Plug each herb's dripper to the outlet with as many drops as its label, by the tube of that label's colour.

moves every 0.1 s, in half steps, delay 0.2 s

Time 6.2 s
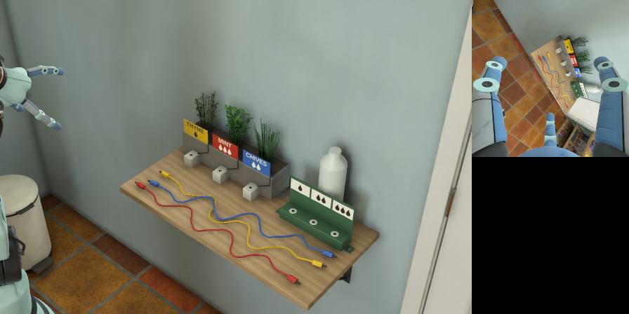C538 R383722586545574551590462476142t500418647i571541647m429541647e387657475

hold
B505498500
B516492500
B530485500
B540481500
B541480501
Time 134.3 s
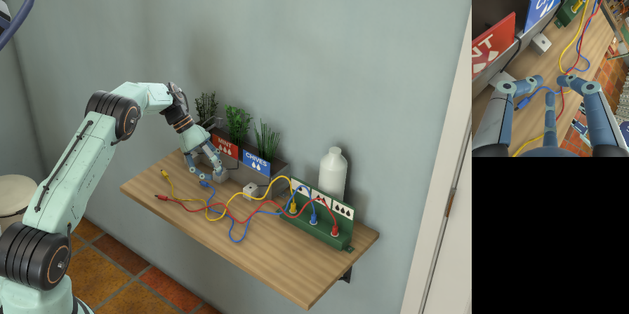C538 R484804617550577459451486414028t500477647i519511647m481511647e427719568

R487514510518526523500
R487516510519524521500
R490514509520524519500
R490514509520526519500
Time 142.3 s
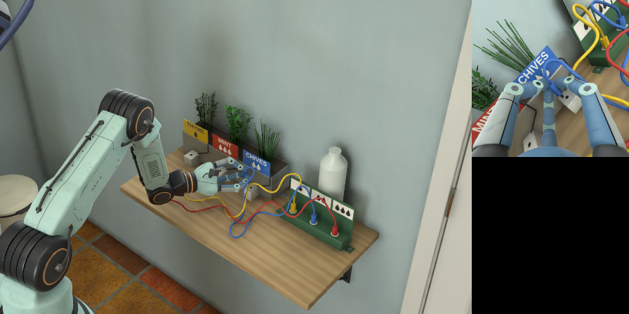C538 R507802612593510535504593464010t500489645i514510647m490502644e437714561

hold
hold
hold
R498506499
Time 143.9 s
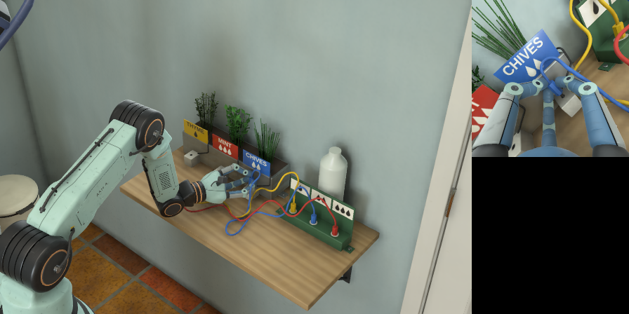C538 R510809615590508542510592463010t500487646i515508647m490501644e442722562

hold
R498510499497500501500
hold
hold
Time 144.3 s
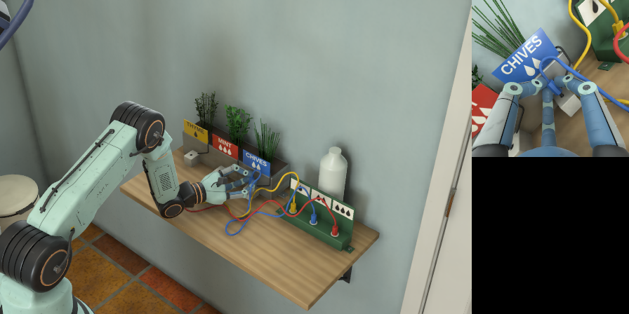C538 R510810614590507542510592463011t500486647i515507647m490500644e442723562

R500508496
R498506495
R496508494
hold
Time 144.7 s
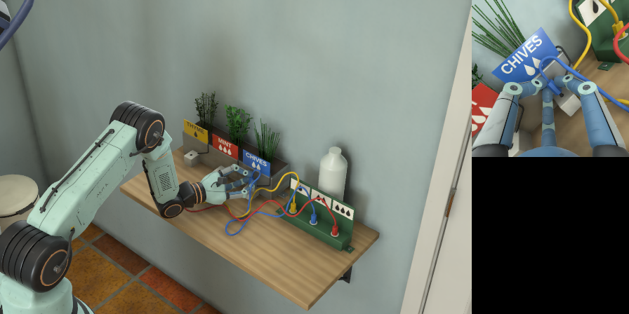C538 R510810614590507542510592462011t500486647i515507647m490500644e442723562

R497512497
R497516497
hold
hold
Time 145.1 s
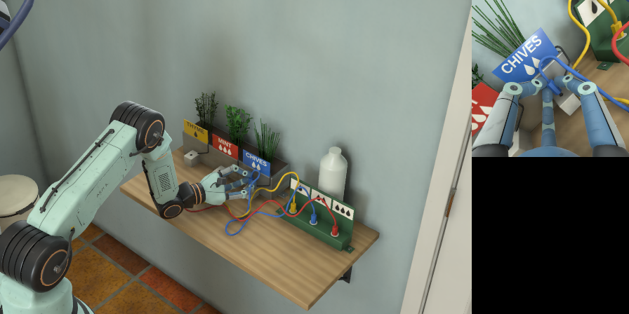C538 R509810614590507542510592462011t500485647i515507647m490500644e442723562

hold
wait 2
R498510495t500516492i479490488m515498492
R496512494t500529482i465482472m529490477
R498516495t500540468i455476450m539484457
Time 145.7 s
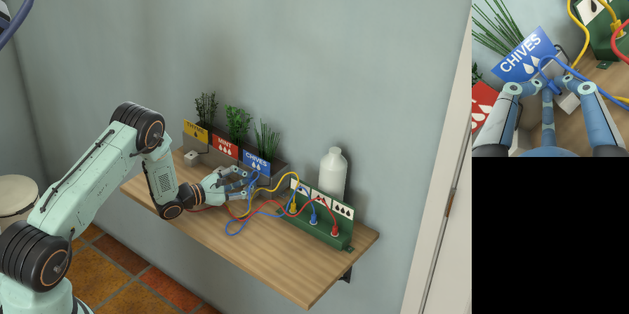C538 R509811614590507542510592462011t500485647i515507647m490499644e442724562

R500518496t500540466i454475448m538485457
R499522497m537487460
R496526498
R496530498
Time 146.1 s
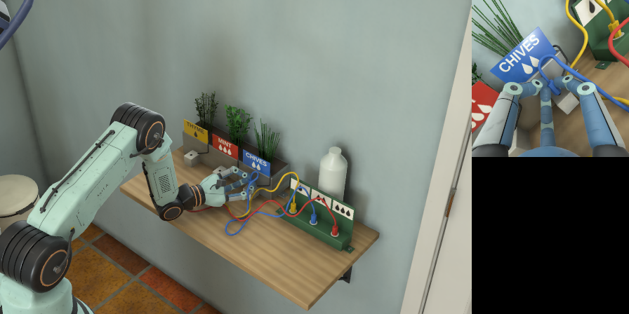C538 R509811613591506542511592463008t500487646i513507646m494494640e442724562

R496534498
R496536498
R496532498
R496532498
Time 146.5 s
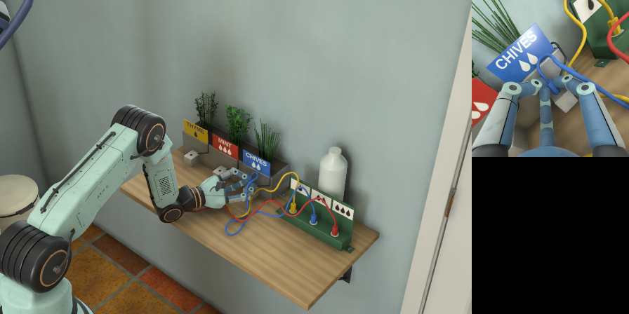C538 R509813613591506542511592463010t500485646i514505646m494492640e442726563

R496528498
R496520498
R496512498
R496504498
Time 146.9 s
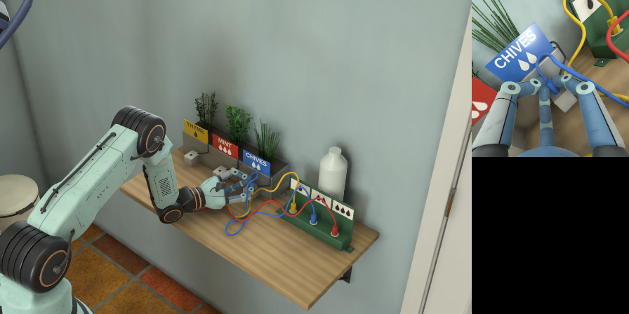C538 R509813613591506542511592463011t500484646i514504646m494491640e442726563

R496500498
R496500498
hold
hold
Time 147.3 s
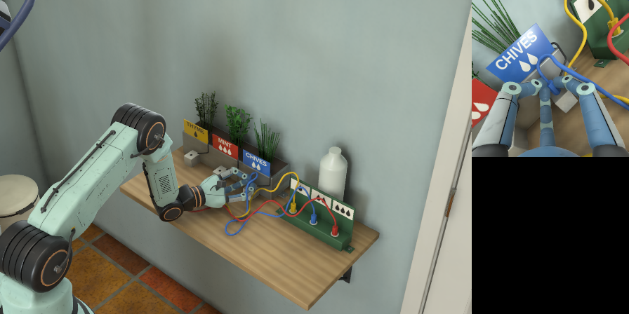C538 R509812613590507542510592462009t500486645i513506646m494493640e442725562

Rt500539469i456475450m536488461
Rt500530480i464479466m528492474
Rt500509494i486492489m508503495
Rt500492501i505503500m489514505
Rt500490501i508505500m484517506
Rt500489502i508505501m482519508
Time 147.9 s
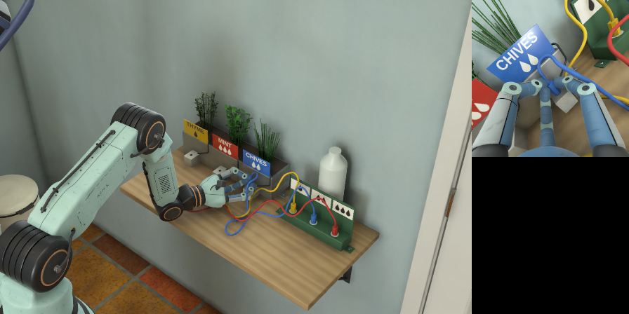C538 R509812613590508542510592462010t500486645i513508646m493494640e442724562

Rt500494501m486515505
Rt500499500i502501500m490514503
Ri499500500m492513503
Rm495512503
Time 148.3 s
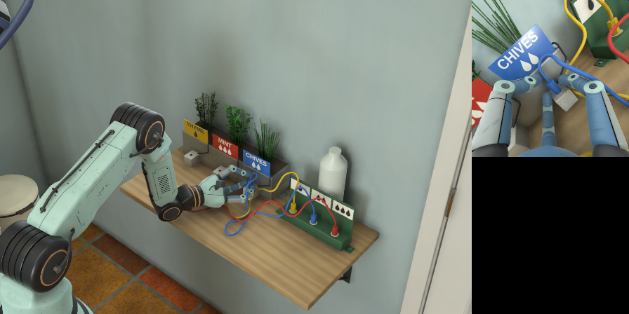C538 R508812613590508542510592462033t500476647i521512647m476507646e442724562

R503500497t500501500m500510501
R500494496m504506500
R494492493m507504499
R488488488m510501499
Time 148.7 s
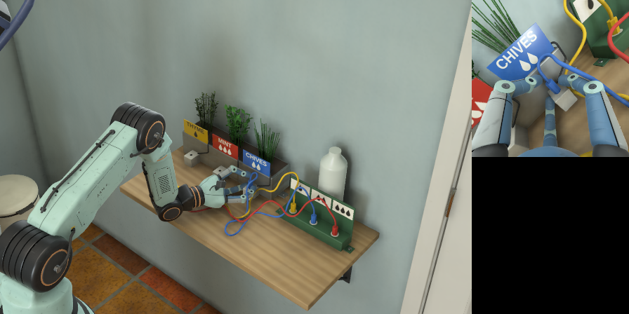C538 R509812613590508542509592462038t500477646i520512647m469517649e442724562

R477484484m512498498
R458478482498504506500m513496498
R442474482493508512500m512495497
R439476489487514525500m505494498
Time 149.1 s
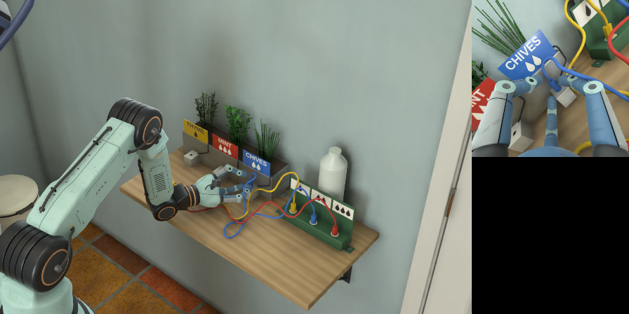C538 R504809610590509542509592462035t500477646i520512647m475519648e441721562

R443480495482522538500m499495499
R444484498481526544500m497497500
R445488501482526547500
R446492503486524548500
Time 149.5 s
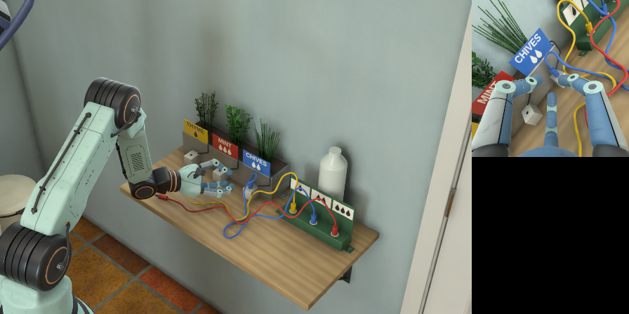C538 R492805608590532529485587453029t500477646i520512647m482512646e430706560

R447492506488524549500
R449494507489526552500
R449496507491526551500
R450500505495524552500
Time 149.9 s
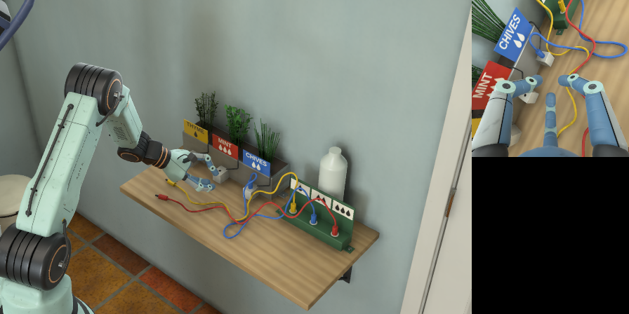C538 R480804608577563508448570452029t500477646i520512647m481512646e422693555

R450504505497524553500
R452506506498524551500
R453508504500524550500
R454510502502524551500
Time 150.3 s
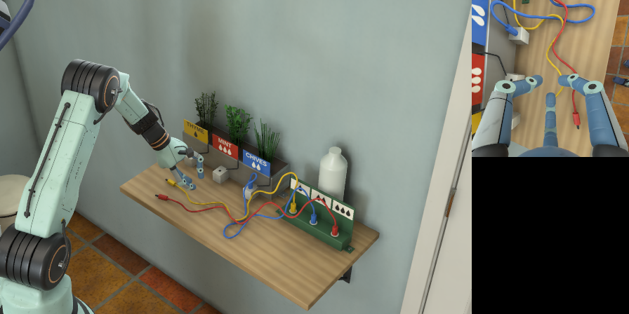C538 R468805609548587495418543463029t500477646i520512647m481512646e422689552

R456512501506524548500
R455516503507522544500
R454518502506518537500
R454520500504512526500
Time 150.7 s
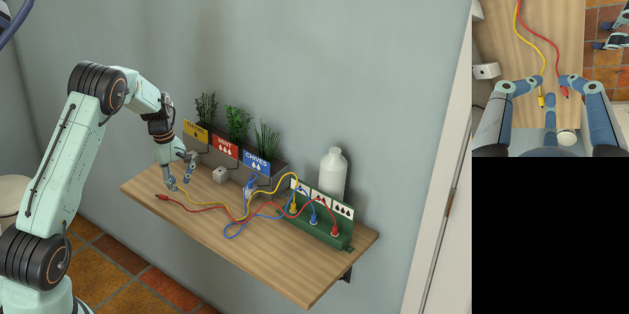C538 R456807610514599493403512480029t500477646i520512647m481512646e425690551

R461520499503506514500
R477512499
hold
hold
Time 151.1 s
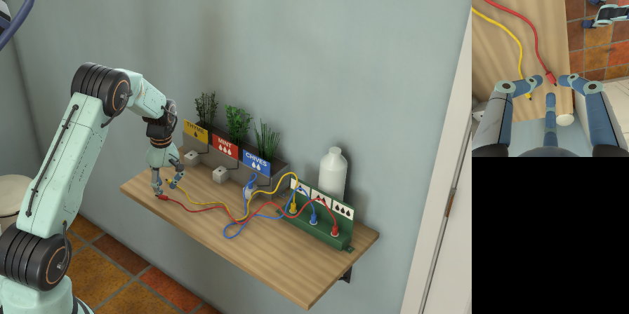C538 R447811611498600496401497487029t500477646i520512647m481512646e427691551

hold
R501512503500502500500
R501524507
R503530508
R504530506498502499500
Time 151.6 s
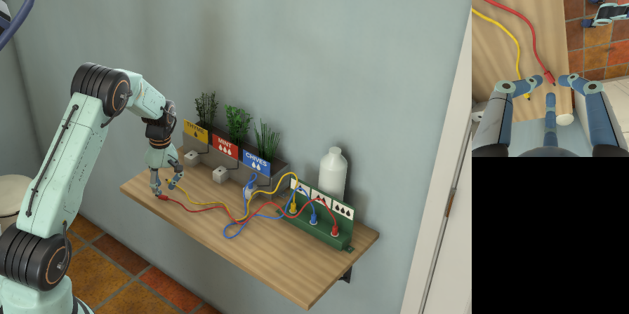C538 R447812611497600496401497488029t500477646i520512647m481512646e427692552

R502528501
R500524500
R500520500
R500514500
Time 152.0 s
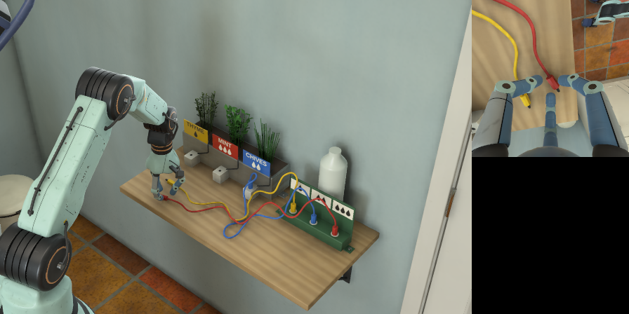C538 R447819612497600495401497489029t500477646i520512647m481512646e428697556

R500508500
hold
R500506500500500500500m499499501
hold
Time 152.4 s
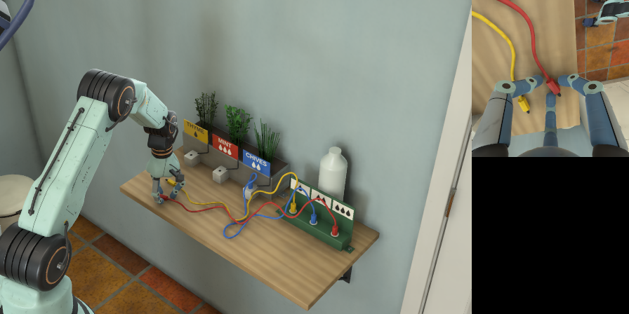C538 R447821612498600495401497489029t500478646i520512647m481512646e428698556

Rt500504501i496497500m502497501
Rm503497500
Rt500505500i496497500m503497500
Rt500506500i496497500m504497500
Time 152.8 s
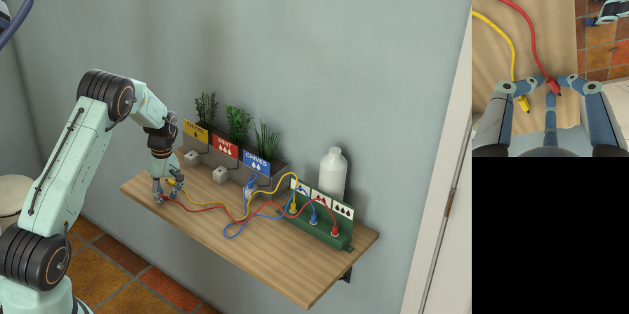C538 R447821612498600496401498489026t500479647i518511647m482511647e428697556

R496506498t500506500i495497500m504498500
Rt500505500i500500499m500501500
Rt500502499i497499498m502500499
Rt500505497i493496496m506497497
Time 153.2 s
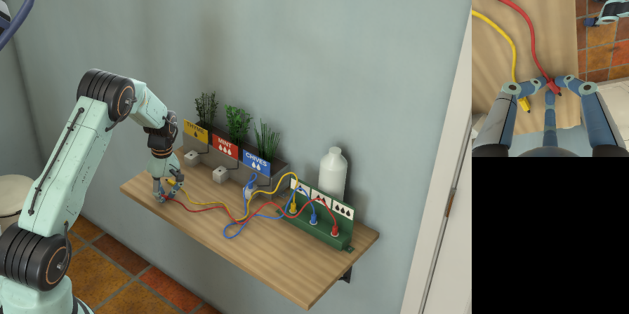C538 R448821612498600496401498489018t500484647i515508647m484508647e428697556

Rt500507496i488493494m511494495
hold
Rm507497497
Ri490494495m506500498
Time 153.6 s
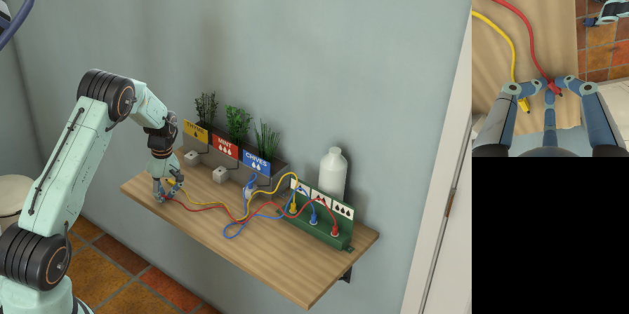C538 R447821612498600495401498489014t500486646i515509646m487506645e428698556

Ri490493495
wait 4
Ri489494495m507498497
hold
R498500499
R498496499
R499488497
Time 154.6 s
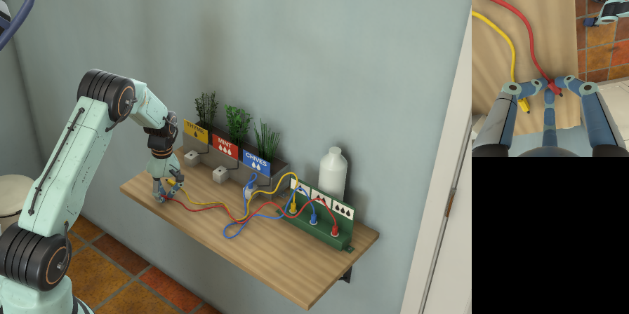C538 R447821612498600495401497489013t500486645i515509646m488505645e428698556

R499480497
R499474497
R496468498
R497464497
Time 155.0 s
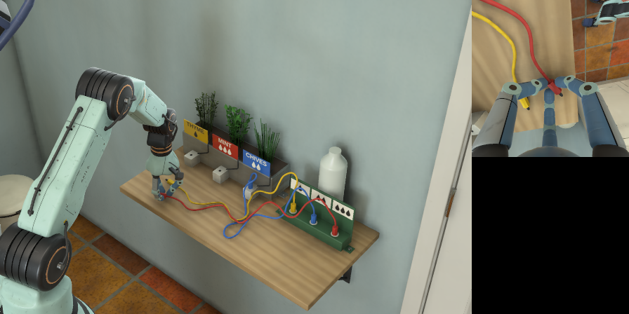C538 R447818612498600495401497489013t500486645i515509646m488504645e428696555

R497464497
R497478497
R498492499
hold
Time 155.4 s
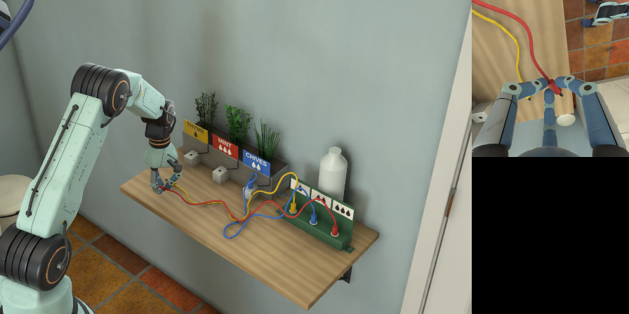C538 R447811611498600495401497489012t500486645i515509646m488504645e427691552

hold
R516488509498494490500t500507497i487492494m508497496
R530478517494488478500i487492493m509497495
R532476518492482468500t500508496
R530480517493476460500
